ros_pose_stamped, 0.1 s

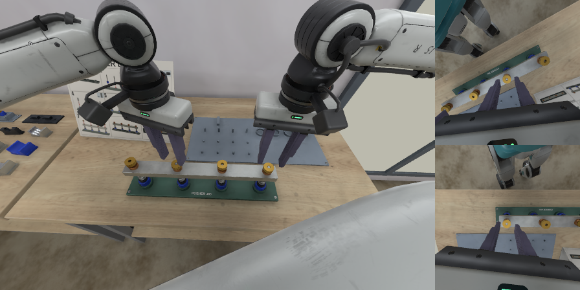R 302 -226 165, 0 0 -100, 51 86 0, 40. L 396 1 163, 0 0 -100, 66 75 0, 40. Base. Head -20 50. Camera 142 -27 480, 60 -22 -77, -34 -94 0
right_pose: {position: {x: 0.3025, y: -0.2262, z: 0.1650}, orientation: {x: -0.264, y: -0.964, z: 0.000, w: 0.001}}
right_gripper: {position: 0.0402}
left_pose: {position: {x: 0.3964, y: 0.0009, z: 0.1627}, orientation: {x: 0.354, y: 0.935, z: 0.001, w: 0.001}}
left_gripper: {position: 0.0402}
base: {forward: 0.0000, left: 0.0000, turn_left: 0.000}
head: {pan: -0.349, tilt: 0.871}

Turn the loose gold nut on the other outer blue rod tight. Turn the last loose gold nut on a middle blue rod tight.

right_pose: {position: {x: 0.3059, y: -0.2193, z: 0.2039}, orientation: {x: -0.115, y: -0.993, z: 0.000, w: 0.001}}
left_pose: {position: {x: 0.3988, y: 0.0078, z: 0.2012}, orientation: {x: 0.225, y: 0.974, z: 0.000, w: 0.001}}
head: {pan: -0.347, tilt: 0.871}
